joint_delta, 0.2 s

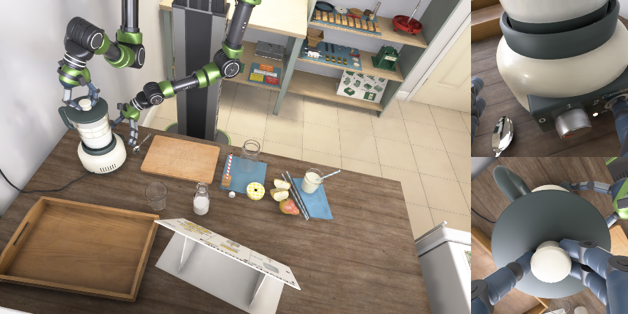R joints -2 16 121 -20 -100 -159, 548 -246 300, 0 0 -100, -87 50 -1, 22, tips 0 -21 144, 12 18 145, -12 20 145. L joints -55 3 79 7 -24 92, 471 -206 61, 85 -18 -50, -32 -92 -22, 126, tips 0 75 146, 12 -74 146, -12 -74 146. Torso joints 666. Base. Camera 1220 289 1010, -63 0 -78, -15 98 12

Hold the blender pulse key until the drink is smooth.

R501501500501499500485t500531485i500475489m500473487 L499503496484504517491t500496502i500500500 B500500500
